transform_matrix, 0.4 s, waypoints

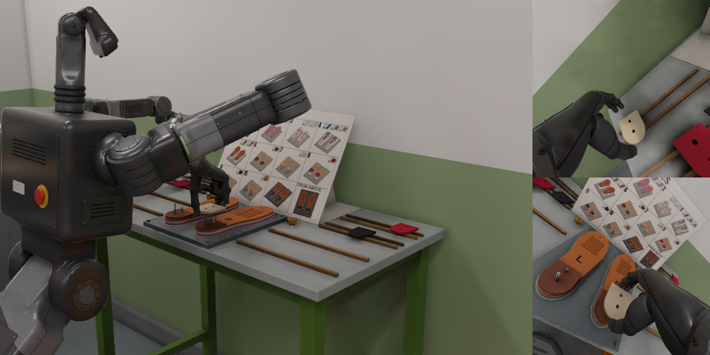R 361 -65 78, 0 0 -100, 100 0 0, 60, tips 13 9 124, 23 84 126, 6 84 126, -11 43 56, -22 42 50. L 704 420 55, 0 0 -100, -99 12 0, 74, tips 15 -2 124, 24 -91 126, 6 -92 126, -10 -40 66, -21 -39 60. Base. Camera -690 -1274 582, 70 67 -26, 69 -72 -1
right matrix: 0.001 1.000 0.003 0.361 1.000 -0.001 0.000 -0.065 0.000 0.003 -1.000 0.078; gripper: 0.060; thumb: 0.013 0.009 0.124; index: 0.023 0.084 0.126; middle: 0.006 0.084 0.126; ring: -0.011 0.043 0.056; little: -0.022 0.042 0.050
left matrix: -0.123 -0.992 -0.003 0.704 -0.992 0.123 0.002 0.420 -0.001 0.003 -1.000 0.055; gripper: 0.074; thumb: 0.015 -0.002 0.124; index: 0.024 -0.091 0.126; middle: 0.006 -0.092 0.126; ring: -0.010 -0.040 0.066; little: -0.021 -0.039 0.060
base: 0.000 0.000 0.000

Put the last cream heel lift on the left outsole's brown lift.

right matrix: -0.008 1.000 0.002 0.359 1.000 0.008 -0.001 -0.067 -0.001 0.002 -1.000 0.077; gripper: 0.045; thumb: 0.015 0.025 0.122; index: 0.023 0.076 0.126; middle: 0.006 0.076 0.124; ring: -0.010 0.042 0.056; little: -0.021 0.042 0.050
left matrix: -0.123 -0.992 -0.003 0.704 -0.992 0.123 0.001 0.420 -0.001 0.003 -1.000 0.055; gripper: 0.075; ring: -0.010 -0.040 0.065
